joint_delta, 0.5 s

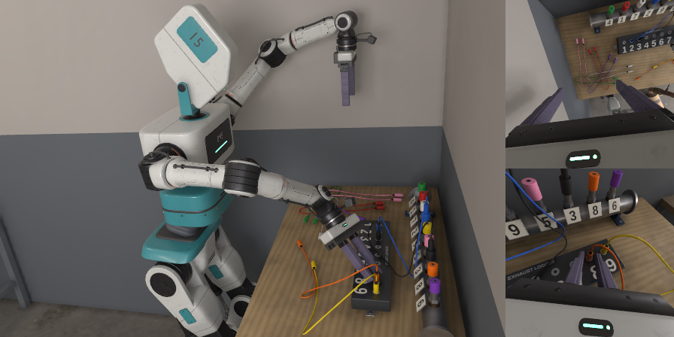R joints 98 21 -126 88 -129 69 -66, 643 -207 857, 62 -35 -70, -48 -87 0, 27. L joints 141 28 -134 52 133 -107 13, 517 323 1216, 0 0 -100, 0 -100 0, 128. Torso joints 342. Base. Camera 746 -1303 1659, -33 86 -39, 94 31 -11

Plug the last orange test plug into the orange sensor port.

R536498545592579579532500
